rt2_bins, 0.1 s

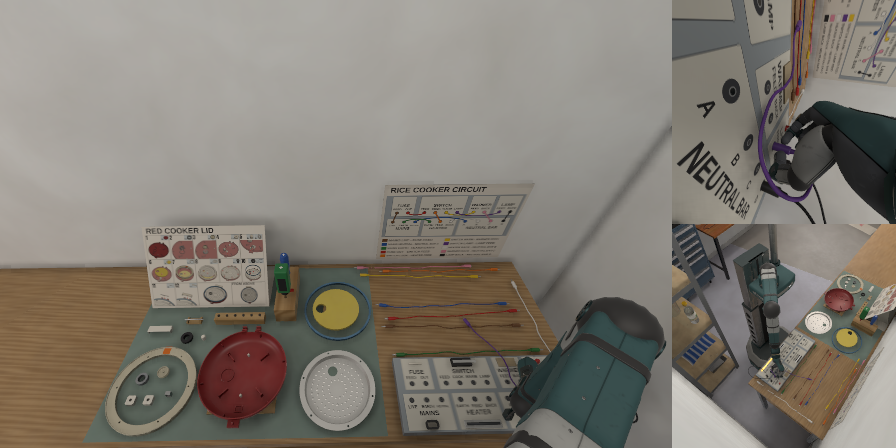R 458 -377 39, 6 -76 -64, 100 8 0, 7, tips 17 31 107, 18 61 110, 7 45 63. Base. Camera 24 181 977, 74 8 -66, 10 -99 0

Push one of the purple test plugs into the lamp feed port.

0 127 133 131 128 128 130 218 128 129 127 128 126 128 128 128 130 128 128 128
